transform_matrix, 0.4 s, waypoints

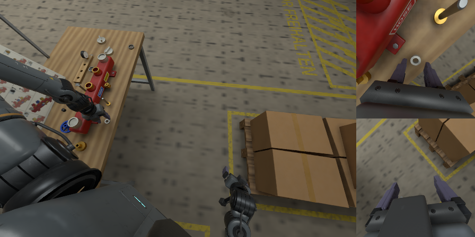R 349 -220 853, 48 0 -88, 0 -100 0, 94. L 156 549 868, 0 0 -100, 87 -49 0, 46. Base. Head 37 69. Camera 205 34 1575, 29 22 -93, 60 -80 0
right matrix: 0.880 0.001 0.476 0.349 0.000 -1.000 0.003 -0.220 0.476 -0.002 -0.880 0.853; gripper: 0.094
left matrix: 0.493 0.870 0.001 0.156 0.870 -0.493 0.003 0.549 0.003 -0.001 -1.000 0.868; gripper: 0.046
base: 0.000 0.000 0.000
head: 0.647 1.200

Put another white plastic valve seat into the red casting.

right matrix: 0.880 0.002 0.476 0.349 0.000 -1.000 0.003 -0.219 0.476 -0.003 -0.880 0.853
left matrix: 0.493 0.870 0.002 0.156 0.870 -0.493 0.003 0.549 0.004 0.001 -1.000 0.836
